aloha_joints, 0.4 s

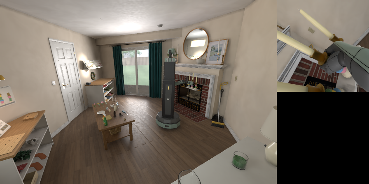R joints 85 -11 117 36 -34 62, 250 -516 262, 88 -47 -9, -48 -85 -22, 0, tips 18 52 146, 29 68 149, 8 66 147, -14 52 67. Torso joints 685. Base. Camera -2615 -108 853, 91 29 -29, 29 -95 -4
[1.481, -0.190, 2.047, 0.628, -0.600, 1.083, 0.00, 0.018, 0.052, 0.146, 0.029, 0.068, 0.149, 0.008, 0.066, 0.147, -0.014, 0.052, 0.067, 0.685, 0.000, 0.000, 0.000]

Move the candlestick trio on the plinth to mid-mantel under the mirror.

[1.482, -0.191, 2.065, 0.604, -0.620, 1.096, 0.00, 0.021, 0.065, 0.141, 0.029, 0.061, 0.146, 0.007, 0.060, 0.145, -0.014, 0.052, 0.067, 0.685, 0.017, 0.000, 0.000]
